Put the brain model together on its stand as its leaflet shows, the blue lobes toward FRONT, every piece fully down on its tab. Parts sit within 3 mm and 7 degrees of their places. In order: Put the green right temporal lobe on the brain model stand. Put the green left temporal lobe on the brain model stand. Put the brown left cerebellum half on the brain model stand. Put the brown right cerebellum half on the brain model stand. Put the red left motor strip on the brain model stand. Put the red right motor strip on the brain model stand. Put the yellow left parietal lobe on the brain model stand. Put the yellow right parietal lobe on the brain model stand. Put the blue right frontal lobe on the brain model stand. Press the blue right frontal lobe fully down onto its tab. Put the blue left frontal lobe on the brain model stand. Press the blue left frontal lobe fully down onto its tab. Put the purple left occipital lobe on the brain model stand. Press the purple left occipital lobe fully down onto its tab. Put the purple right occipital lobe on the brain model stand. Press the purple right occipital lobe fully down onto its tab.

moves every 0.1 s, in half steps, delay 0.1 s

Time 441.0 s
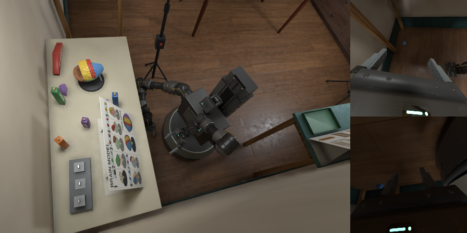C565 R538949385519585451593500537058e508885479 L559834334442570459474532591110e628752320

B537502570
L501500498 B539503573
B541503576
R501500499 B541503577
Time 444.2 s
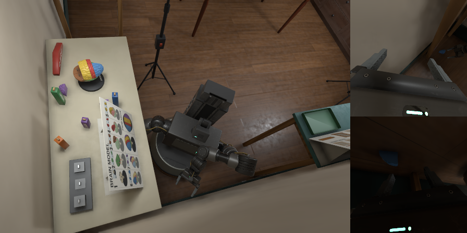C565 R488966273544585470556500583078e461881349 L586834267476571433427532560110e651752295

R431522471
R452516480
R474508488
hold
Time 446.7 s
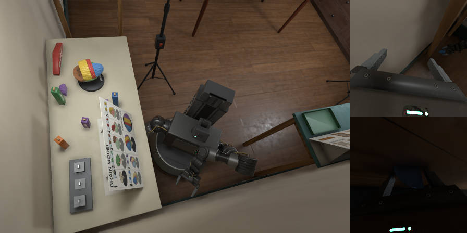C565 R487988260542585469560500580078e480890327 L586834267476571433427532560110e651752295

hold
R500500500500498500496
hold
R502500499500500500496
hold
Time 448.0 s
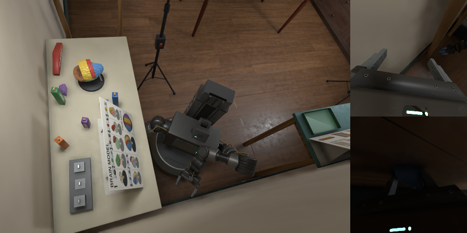C565 R487988260543585469559500581057e480890327 L586834267476571433427532560110e651752295

hold
hold
R496480501500500500496
R495460504
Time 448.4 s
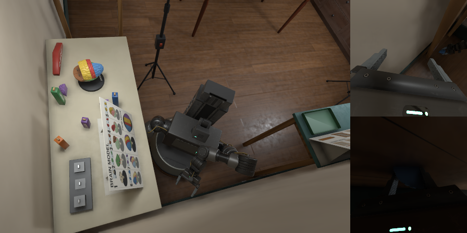C565 R487987260543585469559500581057e479890328 L586834267476571433427532560110e651752295

R493442505498500501500
R498438505
R507436512
R521436520e455472550
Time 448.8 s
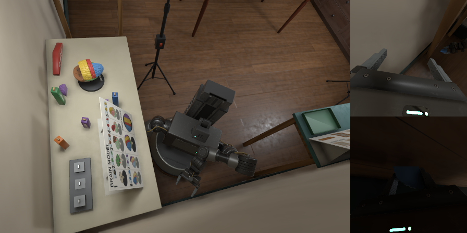C565 R487977261542585468559501581057e472887334 L586834267476571433427532560110e651752295

R543444533
R561452541499498498500
R574462549501496497500
R579466551
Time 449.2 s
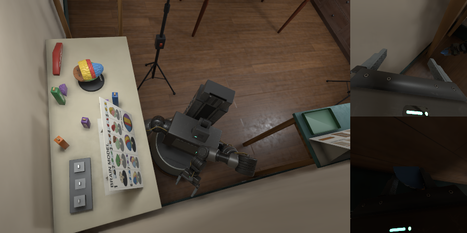C565 R496966268542585468559501581057e464883345 L586834267476571433427532560110e651752295

R582468552
R582468552500498500500
R582466552499496498500
R582466552
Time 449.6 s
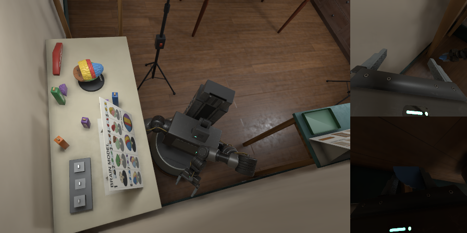C565 R512960278543585469558501582057e461883354 L586834267476571433427532560110e651752295

R582468552
R582468552500496500500
R580468551
R576468548
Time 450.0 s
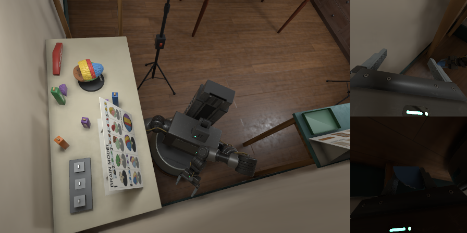C565 R528953289543585470556501583057e461884358 L586834267476571433427532560110e651752295

R562476538
R542482527
R525490514502498499500
R511496506
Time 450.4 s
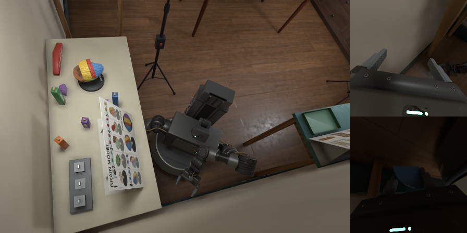C565 R539949296544585470556500583057e462886357 L586834267476571433427532560110e651752295

hold
hold
hold
B499500497
B494500489
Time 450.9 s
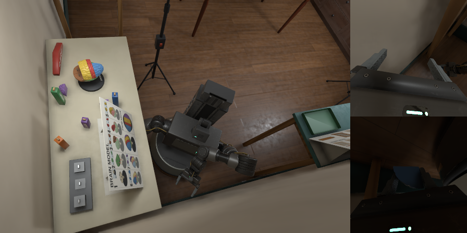C565 R540948297544585471555500583057e462887357 L586834267476571433427532560110e651752295

B487500477
L499498503 B481501465
R499498503 B476501453
B471501445
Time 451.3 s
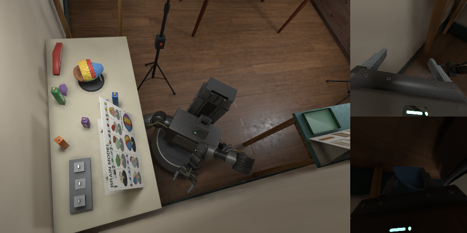C565 R536948308541585468562500579057e464886370 L580834275470571436432531566110e648752297

B466502437
B463502430
R498500501 L498500501 B461503427
B459503424
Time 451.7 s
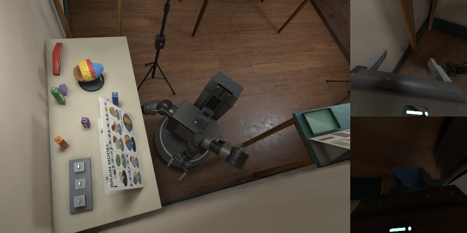C565 R532948342533585459578500563057e476886422 L567834299457571444448531580110e637752306

B458503424
B459503426
B463503430
B466502435
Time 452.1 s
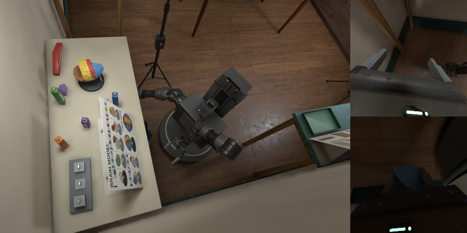C565 R534948372524585453589500546057e493886457 L560834323446571454465532588110e631752314

B469502444
L501500498 B474501453
R501500498 L501500498 B480501462
B486501474
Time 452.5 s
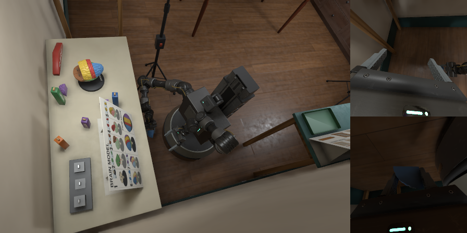C565 R541948397516585449596500529057e520886493 L558834344439570464481532593110e626752325

R501500498500500500500 B493501485
L501500498
R498500499
hold
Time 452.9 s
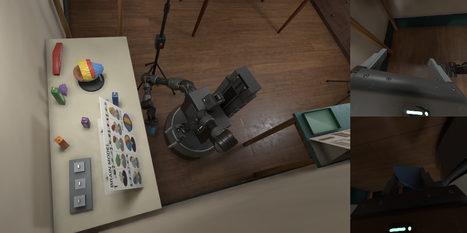C565 R542948400514585449596500527057e523887496 L558834347438571465484532593110e626752326

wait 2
B500500500
R500496500 L500496500
R500490500e500490500 L500490500e500490500
R500482500e500482500 L500482500e500482500
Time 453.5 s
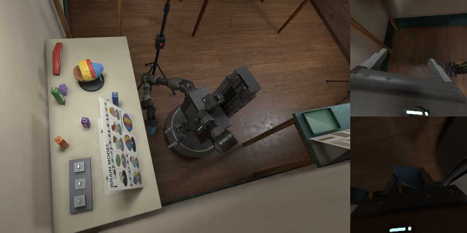C565 R542948400514585449596500527057e523886496 L558834347438571465484532593110e626752326

R500476500e500474500 L500476500e497474501
R500470500e500470500 L500472500e497470501
R500462500e500462500 L500464500e500462500
R500454500e500458500 L502456501e502458501
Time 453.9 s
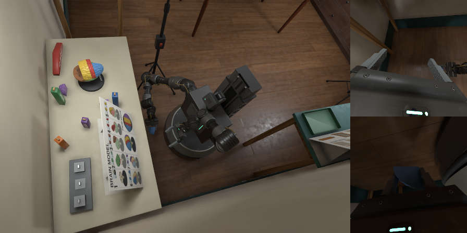C565 R542943400514585449596500527057e523880496 L558828347438571465484532593110e626746326

R500450500e498454499 L500448500e504454497
R500444500e496450500 L500444500e506452497
R500446500e496450498 L501446498e505454498
R500452500e500454500 L503454499e500454500
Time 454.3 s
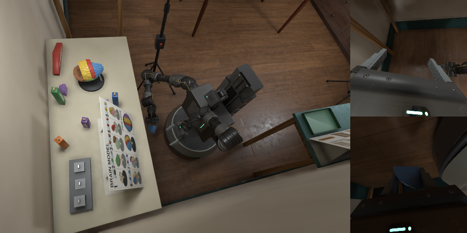C565 R542934400514585449596500527057e523873496 L558819347438571465484532593110e626739326

R500454500e500454500 L500456500e498454499
R500456500e500454500 L500456500e499454502
R500454500e500454500 L500454500e500454500
R500454500e500454500 L500454500e500454500
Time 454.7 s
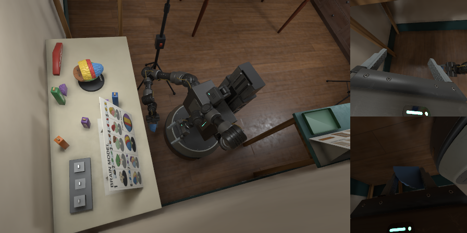C565 R542923400514585449596500527057e523861496 L558809347438571465484532593110e627727326

R500452500e500454500 L500452500e500454500
R500454500e500454500 L500456500e499454502
R500452500e500454500 L500454500e500454500
R500456500e500456500 L500456500e500456500
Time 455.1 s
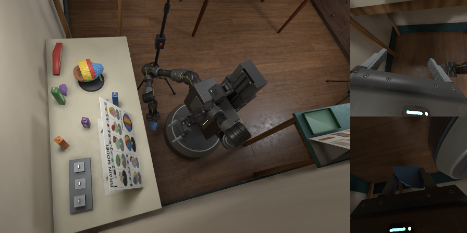C565 R542915400514585449596500527057e523854496 L558801347438571465484531593110e627720326

R500456500e500456500 L500456500e500456500
R500454500e500454500 L500454500e500456500
R500454500e500454500 L500454500e500456500
R500456500e500456500 L500456500e500456500
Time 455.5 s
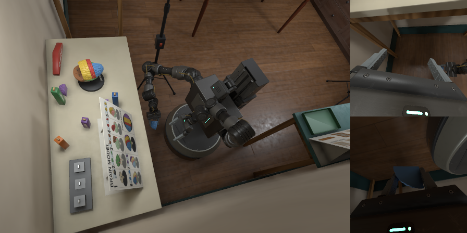C565 R542906400514585449596500527057e522845496 L558792347438571465484532593110e627712326

R500456500e500456500 L500456500e500456500
R500456500e502456501 L500456500e500456500
R500456500e502456501 L502456501e500456500
R500458500e502456501 L503458499e500456500
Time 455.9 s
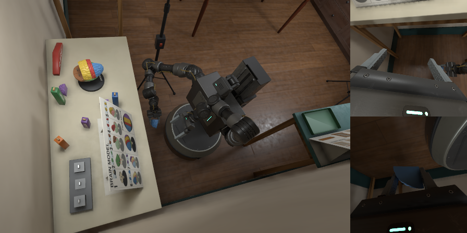C565 R542897400514585449596500527057e522836496 L558783347438571465484532593110e627703326

R500452500e500454500 L500454500e500454500
R500452500e500454500 L500454500e500454500
R500454500e500454500 L500454500e500456500
R500458500e500456500 L500458500e498456499
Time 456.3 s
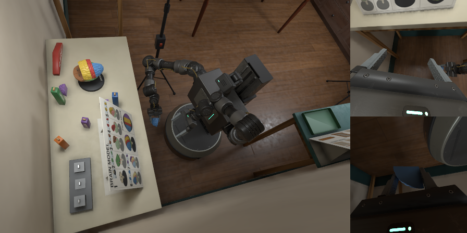C565 R542888400514585449596500527057e523828496 L558774347438571465484531594110e627694326

R500456500e500456500 L500456500e500456500
R500456500e500456500 L500456500e500456500
R500454500e500456500 L501454498e500456500
R500454500e500454500 L500454500e500454500
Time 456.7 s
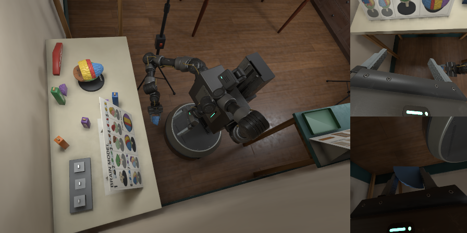C565 R542880400514585449596500527057e523819496 L558765347438571465484532593110e627685326

R500454500e500454500 L500454500e500454500
R500456500e500456500 L500456500e499456502
R500456500e500456500 L500458500e500456500
R500454500e500456500 L500456500e500456500
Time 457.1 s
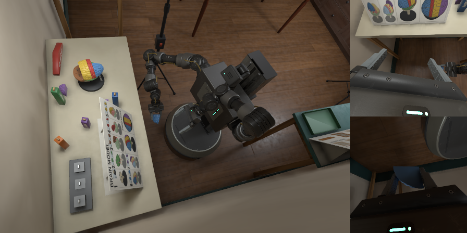C565 R542870400514585449596500527057e523808496 L558755347438571465484532593110e627674326

R500454500e500454500 L502454501e500454500
R500454500e500454500 L502454501e500454500
R500454500e500454500 L501456498e500454500
R500454500e500454500 L500456500e500454500
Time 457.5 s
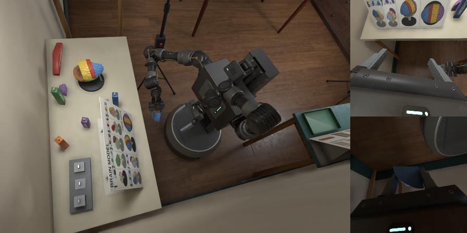C565 R542861400514585449596500527057e523799496 L558746347438571465484532594110e627665326

R500456500e502456501 L500456500e500456500
R500458500e502458501 L500458500e497456501
R500464500e504460502 L500464500e495456502
R500470500e504464502 L500472500e492462502
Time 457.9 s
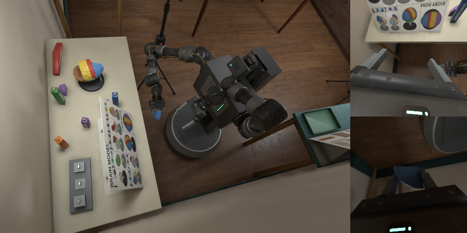C565 R542853400514585449596500527057e523792496 L558739347438571465484532594110e626658326

R502478501e502476501 L500478500e495474502
R502484501e502486501 L500484500e500484500
Re500494500
hold
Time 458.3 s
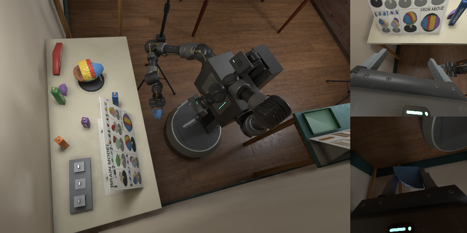C565 R542849400514585449596500527057e523787496 L558734347438571465484532593110e625652326

hold
R500496500
R500492500 L500494500
R500486500e500486500 L500486500e500486500
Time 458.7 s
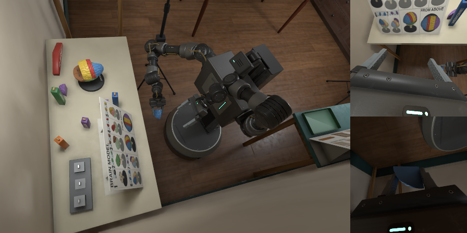C565 R542848400514585449596500527057e523786496 L558734347438571465484532593110e626652326

R500480500e500478500 L501478498e498478499
R500472500e502470501 L503472499e497470501
R500468500e500468500 L502468501e500466500
R500460500e500460500 L500460500e500460500
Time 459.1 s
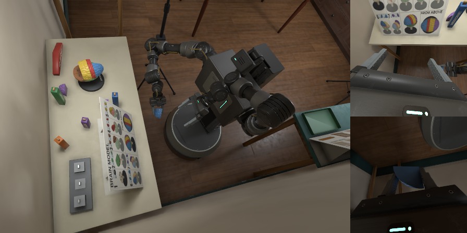C565 R542843400514585449596500527057e523781496 L558728347438571465484532593110e626647326

R500452500e498456499 L500454500e501456498
R500446500e496452498 L500446500e504454497
R500444500e496450498 L500444500e508454498
R500450500e498452499 L500450500e504454500
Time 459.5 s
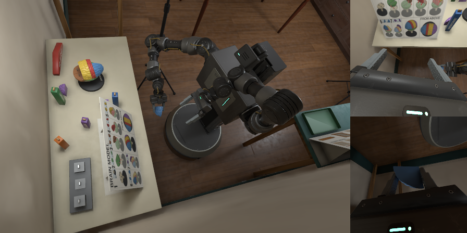C565 R542834400514585449596500527057e523774496 L558720347438571465484532593110e626640326

R500452500e498454499 L500454500e500454500
R500456500e500456500 L500456500e498454499
R500454500e500456500 L500456500e500454500
R500456500e500456500 L503456499e500456500
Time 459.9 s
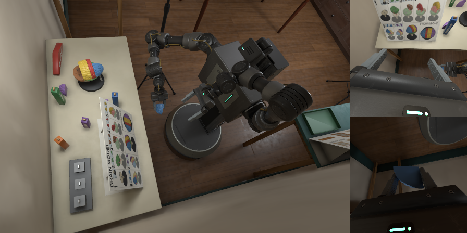C565 R542825400514585449596500527057e523765496 L558710347438571465484532594110e626631326

R500454500e498454499 L503454499e500456500
R500456500e500456500 L500456500e500456500
R500454500e500456500 L500454500e500456500
R500456500e500456500 L500456500e500456500
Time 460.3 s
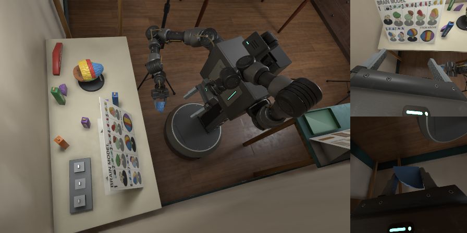C565 R542816400514585449596500527057e523756496 L558701347438571465484532593110e627622325

R500456500e500456500 L500456500e500456500
R500456500e500456500 L500458500e499456502
R500454500e500454500 L500454500e500456500
R500454500e500454500 L500454500e500454500
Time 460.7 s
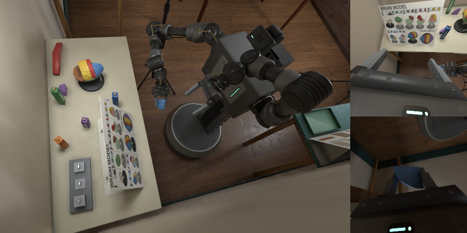C565 R542807400514585449596500527057e523747496 L558693347438571465484532593110e627613326

R500454500e500454500 L500454500e500454500
R500456500e500456500 L501456498e499454502
R500452500e500454500 L503454499e500454500
R503452499e500454500 L502454501e500454500
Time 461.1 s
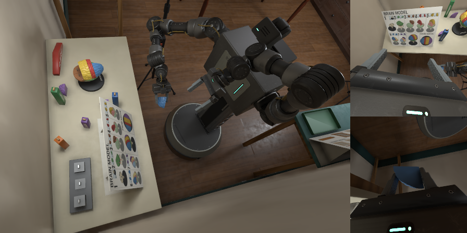C565 R542798400514585449596500527057e523738496 L558683347438571465484532593110e627604326

R503454499e500454500 L500454500e500454500
R500452500e500454500 L500454500e500454500
R500454500e500454500 L500454500e500454500
R500452500e500452500 L500452500e500454500
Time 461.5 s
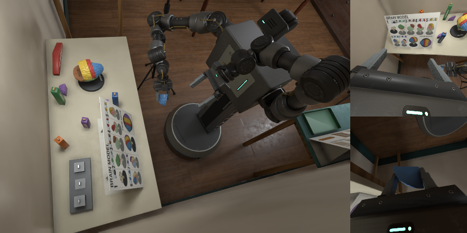C565 R542789400514585449596500527057e523729496 L558674347438571465484532593110e627595326

R500454500e500454500 L500454500e500454500
R500452500e500454500 L500454500e500454500
R500456500e502456501 L500456500e498456499
R500456500e500456500 L500456500e500456500
